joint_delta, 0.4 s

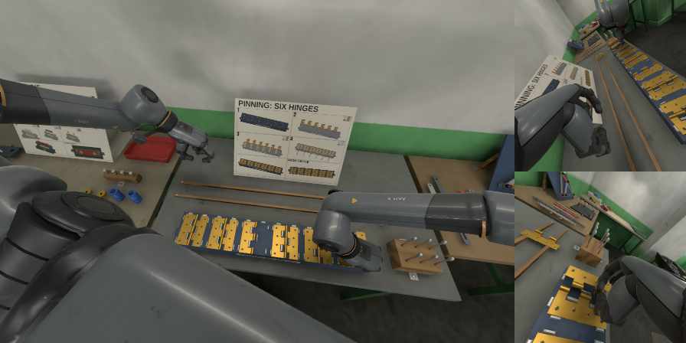R joints 79 40 -108 110 -116 98 -1, 368 -167 67, 11 -8 -99, 11 -99 9, 0, tips 16 37 108, 25 54 109, 6 45 64, -13 42 57. L joints 25 112 -65 107 -25 44 83, 400 380 180, -7 -1 -100, -47 88 2, 15, tips 17 -24 108, 26 -68 109, 6 -44 75, -13 -40 67. Torso joints 780. Base. Head 26 54. Camera 116 32 675, 53 26 -81, 44 -90 0

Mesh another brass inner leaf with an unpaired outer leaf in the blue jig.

R496505500504496490503500t504518490i499482486m500500500r500500500 L500500500501500500500501t500501501i500500500m500500500r500500500 B500500500
